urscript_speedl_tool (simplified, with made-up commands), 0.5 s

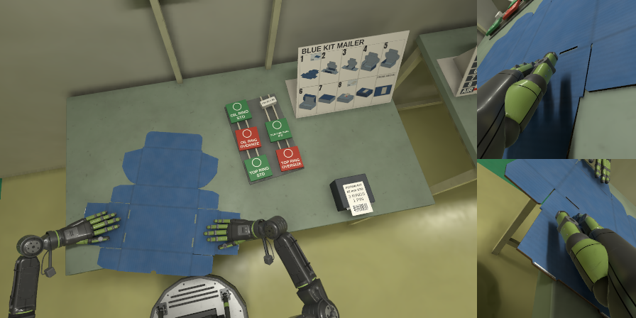R -23 1179 103, -20 98 0, -98 -20 -1, 30, tips 55 104 74, 27 143 96, 5 155 100, -17 146 97, -39 121 88. L -532 1165 109, 18 98 9, -88 20 -43, 28, tips 55 -104 75, 27 -141 101, 4 -153 102, -18 -147 95, -39 -122 87. Base. Camera 1945, 0 94 34, 100 0 0

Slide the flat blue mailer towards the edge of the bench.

right: speedl(in_tool([0.003, -0.004, -0.001, 0.00, 0.00, 0.00]), a=5)
right: rq_move(214)
right: set_thumb([0.000, 0.000, 0.000])
right: set_index([-0.001, -0.007, 0.010])
right: set_middle([-0.001, -0.002, 0.002])
right: set_ring([-0.003, -0.001, 0.001])
right: set_little([0.000, 0.000, 0.000])
left: speedl(in_tool([0.016, 0.031, 0.039, -0.11, -0.02, -0.02]), a=5)
left: rq_move(206)
left: set_thumb([0.000, 0.000, 0.000])
left: set_index([-0.001, -0.001, -0.002])
left: set_middle([0.000, 0.000, 0.000])
left: set_ring([0.000, 0.000, 0.000])
left: set_little([0.000, 0.000, 0.000])
set_base([0.000, 0.000, 0.000])
